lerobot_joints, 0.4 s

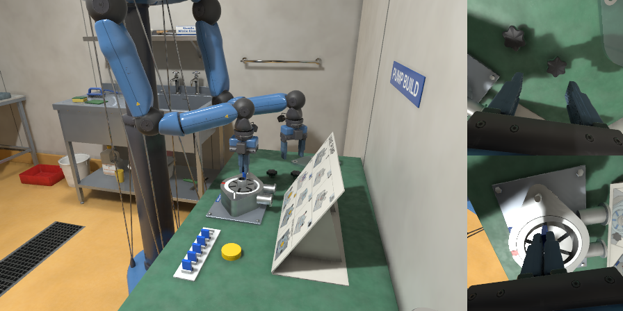R joints -41 7 95 0 -102 109, 385 48 118, 0 1 -100, 93 38 0, 7. L joints 10 4 99 0 -102 -46, 456 284 114, 0 0 -100, 58 81 0, 66. Torso joints 819. Base. Camera 995 -783 596, -57 72 -38, 79 62 -2
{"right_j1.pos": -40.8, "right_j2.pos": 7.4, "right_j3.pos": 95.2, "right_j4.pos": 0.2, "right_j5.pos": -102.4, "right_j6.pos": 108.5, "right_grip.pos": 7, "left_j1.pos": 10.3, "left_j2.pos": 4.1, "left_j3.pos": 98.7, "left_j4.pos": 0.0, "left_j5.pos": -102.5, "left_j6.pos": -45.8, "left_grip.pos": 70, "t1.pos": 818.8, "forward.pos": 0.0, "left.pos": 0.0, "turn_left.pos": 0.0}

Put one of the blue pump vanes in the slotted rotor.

{"right_j1.pos": -40.9, "right_j2.pos": 7.2, "right_j3.pos": 91.5, "right_j4.pos": 0.1, "right_j5.pos": -98.6, "right_j6.pos": 108.5, "right_grip.pos": 0, "left_j1.pos": 10.3, "left_j2.pos": 4.1, "left_j3.pos": 98.7, "left_j4.pos": -0.1, "left_j5.pos": -102.5, "left_j6.pos": -45.8, "left_grip.pos": 70, "t1.pos": 818.8, "forward.pos": 0.0, "left.pos": -0.2, "turn_left.pos": 0.0}
